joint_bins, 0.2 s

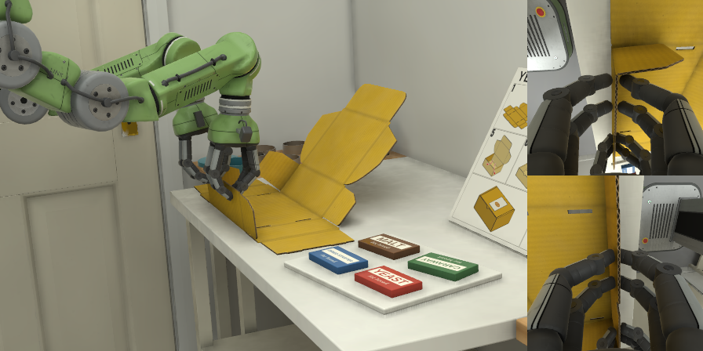R joints -20 -7 53 57 128 142 -34, 452 -46 62, -13 1 -99, -99 0 13, 0, tips 19 -5 144, 18 7 145, -18 7 145, -18 -5 144. L joints -12 -25 53 80 147 120 -29, 450 84 66, 14 -17 -97, 99 -1 15, 7, tips 18 12 145, 18 -11 144, -18 -10 144, -18 11 144. Torso joints 800. Base. Camera 10 -1593 467, 30 92 -23, 94 -33 -7

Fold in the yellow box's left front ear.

128 128 128 128 128 128 128 0 128 128 128 128 128 128 128 128 128 128 128 128 127 130 124 127 131 123 131 17 128 128 129 128 127 131 128 127 131 128 130 130 128 128 128 128
